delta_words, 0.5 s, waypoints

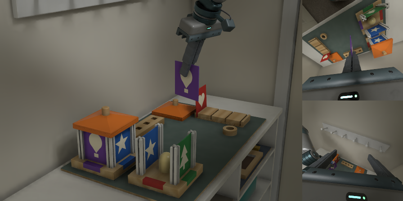R 234 -46 1244, -85 50 18, 20 0 98, 128. L 95 306 1099, -24 92 30, -74 2 -67, 2. Camera 577, 0 34 94, 100 1 0

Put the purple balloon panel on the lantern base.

R right 0 L left 35 down 26 near 89 tipnear 1 ccw 18 tipleft 1 close 2
